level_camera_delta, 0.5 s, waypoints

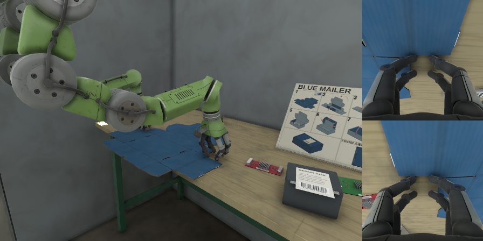R 134 346 743, 16 97 16, -68 -1 73, 24, tips 18 -20 147, 18 20 147, -18 20 146, -18 -20 146. L -191 346 1082, 15 98 15, -69 0 72, 23, tips 18 20 147, 18 -19 146, -18 -20 146, -18 19 147. Base. Camera 1165, 0 28 96, 100 -1 0

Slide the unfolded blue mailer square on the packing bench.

R494502485497502502501t500501500i500501500m500500500r500500500 L500501492498501502504t500500500i500496502m500500500r500500500 B500500500
